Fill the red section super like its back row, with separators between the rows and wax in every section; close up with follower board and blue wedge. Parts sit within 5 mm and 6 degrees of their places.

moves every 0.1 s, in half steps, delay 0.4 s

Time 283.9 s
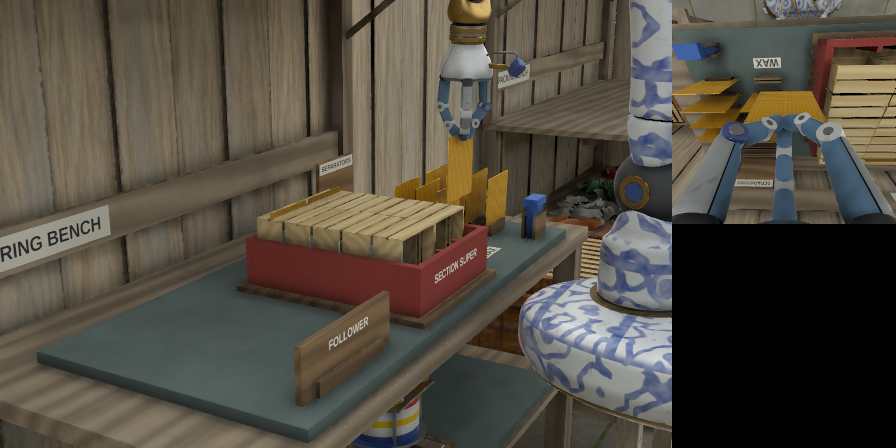C515 R553563634497600504411500455000t500492646i506503646m492505647e610490574

R408500444499500508500
R408502444499500508500
R409500446499500508500
R407500446499500508500
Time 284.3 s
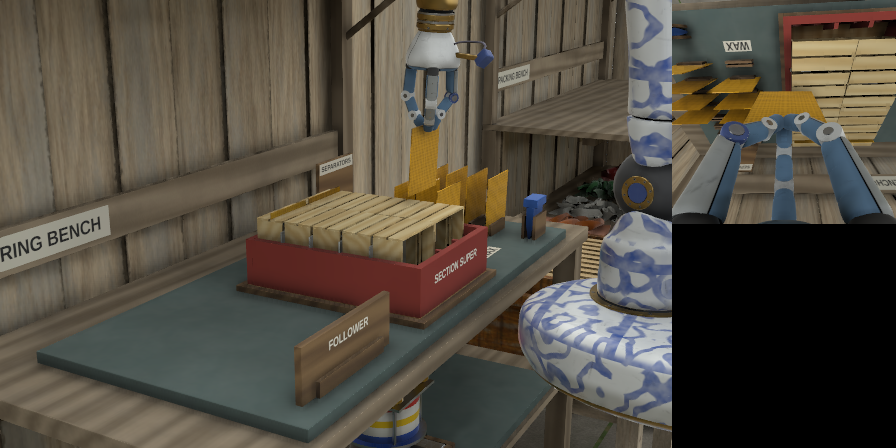C515 R536559622494600505411497455000t500492646i506503646m492505647e608490574

R409500446499498508500e456512525
R413500447501498508500
R427502457501500508500
R443504468
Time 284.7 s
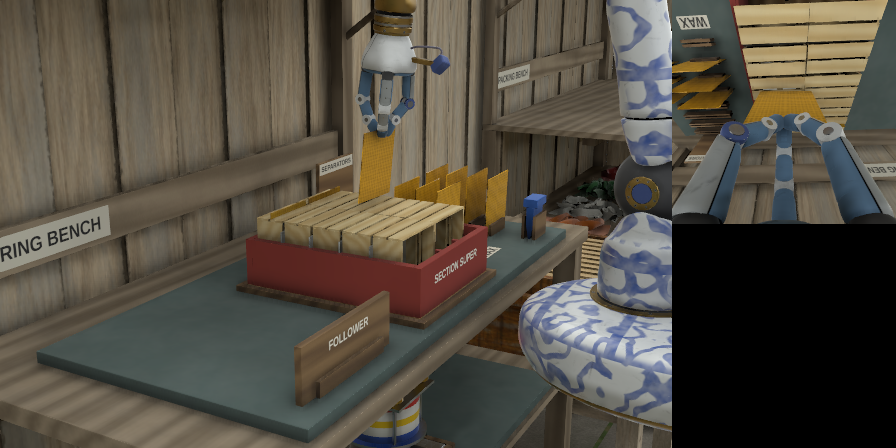C515 R519559612490599505411493455000t500492646i506503646m492505647e600491578

R468504482
R484502493
R495500497
hold
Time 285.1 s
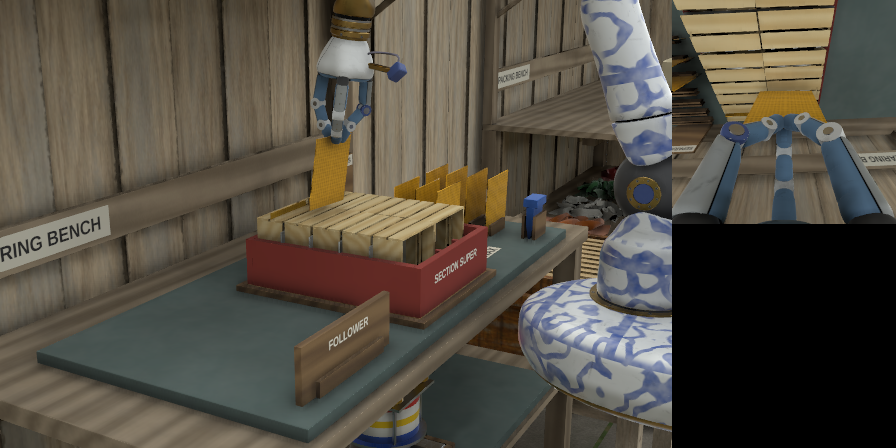C515 R500560600485599506411489455000t500492646i506503646m492505647e590494582

hold
hold
R500504498498498498500
R499508496497496494500
